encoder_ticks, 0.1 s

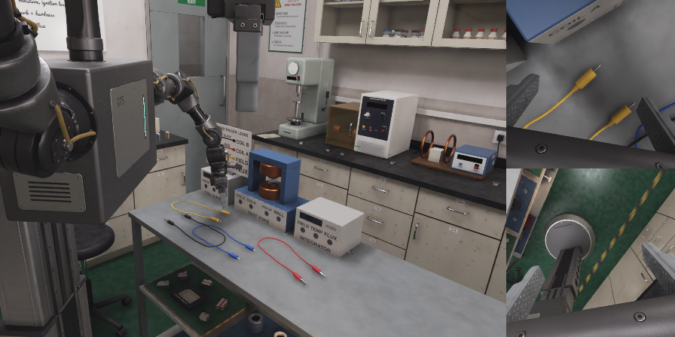R joints -11 147 45 110 -83 58 144, 378 -326 657, 0 0 -100, 0 -100 0, 110. L joints 27 89 -83 86 -24 3 93, 274 685 71, 19 0 -98, 8 -100 1, 110. Torso joints 911. Base. Camera 387 -745 709, 0 95 -32, 100 1 4
1919,3715,2557,3303,1099,2711,3683,110,2356,3056,1105,3023,1780,2077,3108,110,911,0,0,2048

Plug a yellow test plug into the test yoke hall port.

1919,3715,2557,3303,1099,2711,3683,110,2356,3057,1105,3021,1776,2076,3113,110,911,0,0,2048
